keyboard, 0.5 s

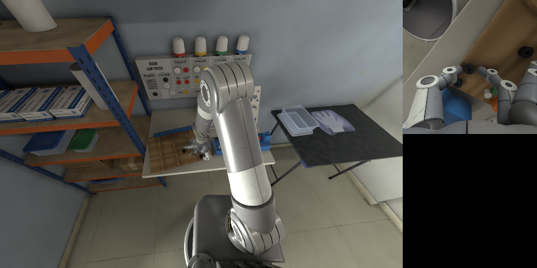R 0 810 453, -1 100 0, -77 0 64, 33, tips 0 -30 176, 30 125 157, 0 27 178, -30 125 157. Base. Camera 1683, 0 79 61, 100 0 0

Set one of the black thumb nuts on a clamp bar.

> f1 x7 middle 0 -8 0
